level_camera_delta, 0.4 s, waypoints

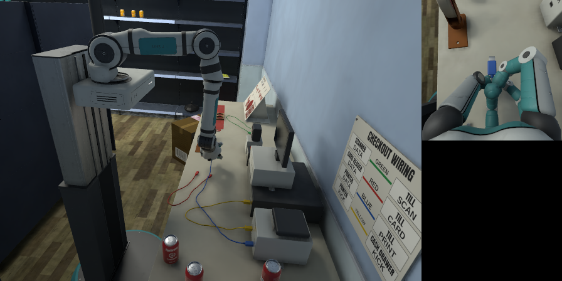R 49 708 1183, 15 71 69, 45 57 -69, 16, tips 0 17 120, 19 -10 106, 6 6 134, 13 -18 88, -7 -3 134. Base. Camera 760, 2 46 89, 100 -5 0

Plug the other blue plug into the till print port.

R503497494501504501497t500503497i500500499m490492491r499501504l510506491 B500500500
